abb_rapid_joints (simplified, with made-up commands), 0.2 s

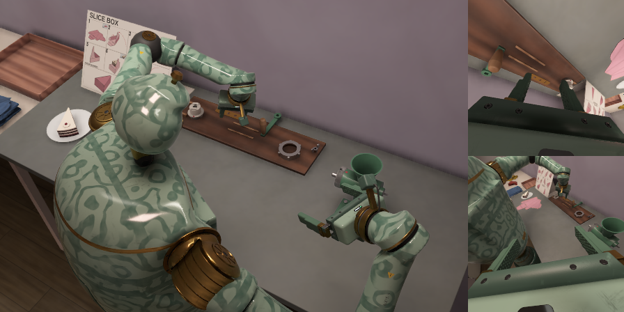R joints 39 42 6 119 -101 125 -75, 343 -214 1245, -9 90 -43, 99 10 1, 110. L joints 102 57 -118 105 -143 107 76, 440 403 986, -1 44 -90, -85 47 24, 57. Torso joints 391. Base. Camera -89 -749 2119, 28 63 -72, 87 -49 -9
T_ROB_R: MoveAbsJ [39.2,42.4,6.5,118.6,-100.9,125.1,-75.1], v10, fine, tool0;
T_ROB_R: g_MoveTo 110.0;
T_ROB_L: MoveAbsJ [102.3,56.9,-118.3,105.5,-142.7,107.2,75.8], v10, fine, tool0;
T_ROB_L: g_MoveTo 57.1;
Set_torso [391.3];
Set_base [0.0,0.0,0.0];

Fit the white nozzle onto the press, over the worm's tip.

T_ROB_L: MoveAbsJ [101.6,60.7,-119.7,104.5,-146.7,108.3,80.8], v300, fine, tool0;
Set_base [0.1,-0.1,0.0];
